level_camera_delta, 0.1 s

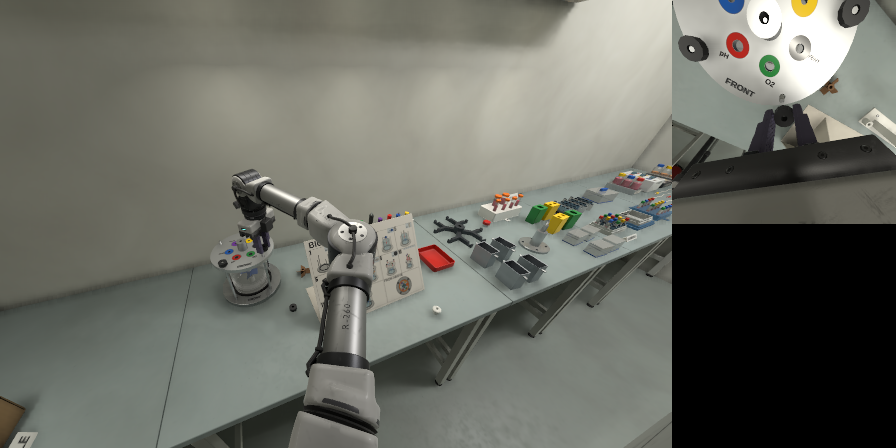R -239 473 568, 1 100 0, 39 0 92, 25. Base. Camera 700, 0 56 83, 100 0 0

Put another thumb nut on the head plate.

R497503501500500500475 B500500500
